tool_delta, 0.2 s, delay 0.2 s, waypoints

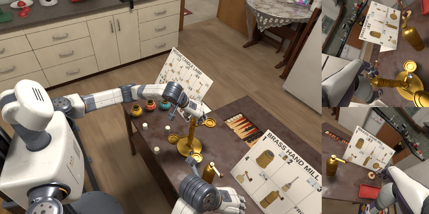R 188 733 258, 0 100 0, 98 0 21, 96, tips 15 -12 123, 21 106 124, 4 106 125, -13 107 122, -28 104 102. L 156 805 682, 7 96 27, -97 -1 26, 40, tips 15 -19 124, 24 -74 125, 6 -75 125, -10 -40 66, -21 -39 60. Base. Camera 1044, 0 72 69, 100 0 0

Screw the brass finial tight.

R500500500 L500500504501530500501t500500500i500499500m500500500r500500500l499499500 B500500500
